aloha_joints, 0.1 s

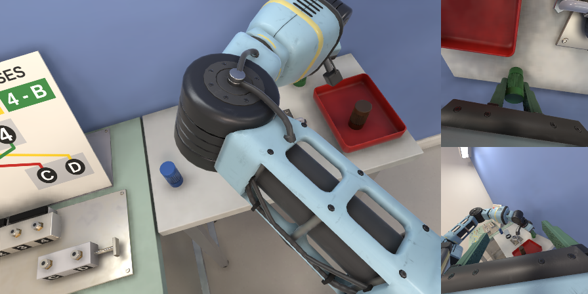R joints 83 36 -14 142 -105 65 28, 414 -85 343, 46 88 -8, 87 -47 -13, 110. L joints -42 144 62 91 86 -59 54, 638 221 38, 35 -1 -93, 5 100 1, 30. Torso joints 342. Base. Camera 162 432 569, 52 3 -85, -20 -97 -15
[-0.728, 2.505, 1.074, 1.597, 1.497, -1.024, 0.943, 0.28, 1.442, 0.628, -0.241, 2.481, -1.838, 1.134, 0.495, 1.00, 0.342, 0.000, 0.000, 0.000]

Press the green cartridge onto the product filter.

[-0.685, 2.499, 1.085, 1.604, 1.535, -1.059, 0.924, 0.19, 1.442, 0.628, -0.241, 2.482, -1.838, 1.134, 0.495, 1.00, 0.342, 0.000, 0.000, 0.000]
